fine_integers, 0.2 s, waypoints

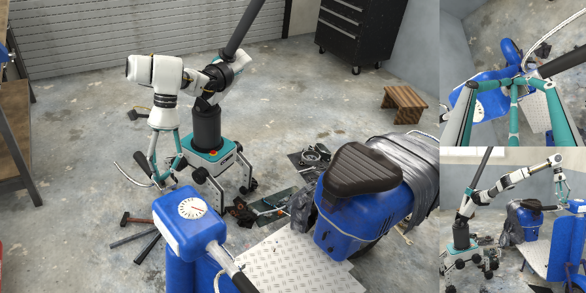R 534 -790 1002, 12 -33 -93, -23 91 -35, 4, tips 0 -9 199, 8 4 200, -5 6 199. Base. Camera 1130 -1244 1680, -50 61 -62, 77 64 0
53363,-78957,100240,-3894,29922,-5417,422,0,-901,19935,775,431,19975,-464,609,19893,0,0,0

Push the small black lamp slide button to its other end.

53185,-78879,100591,-3873,29900,-5421,810,0,-847,19908,760,424,19976,-1363,159,20095,-5,-3,0
